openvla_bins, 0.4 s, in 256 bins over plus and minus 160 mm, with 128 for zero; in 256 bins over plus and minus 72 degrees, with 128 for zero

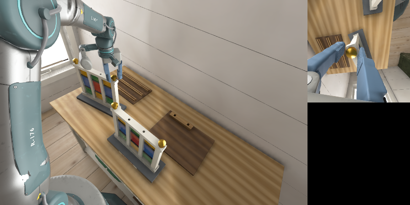R -219 -122 741, -10 67 74, -90 25 -35, 38. Base. Camera 1500, 11 -67 -73

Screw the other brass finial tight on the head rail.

138 133 124 137 68 62 106 128 128 128
